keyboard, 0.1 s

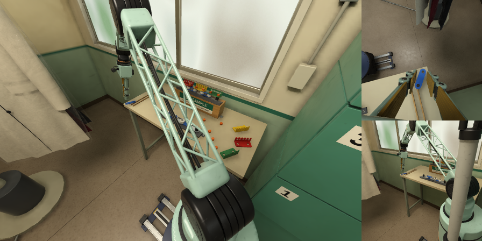R -430 585 926, -17 98 -12, -49 2 87, 36. Base. Camera 665, 0 68 74, 100 0 0

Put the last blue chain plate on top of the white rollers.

> f1
